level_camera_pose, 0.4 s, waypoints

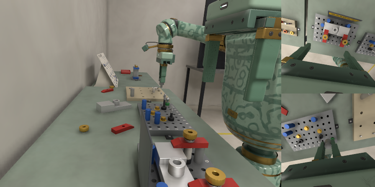R 104 134 783, 0 100 1, -10 -1 100, 21. L 136 45 269, 0 100 1, -10 -1 100, 110. Base. Camera 269, 1 25 97, 100 -6 0
R526534446500600501490499600021 L534511317500600501490499600110 B500500500

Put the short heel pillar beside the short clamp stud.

R539529409500600500490500599000
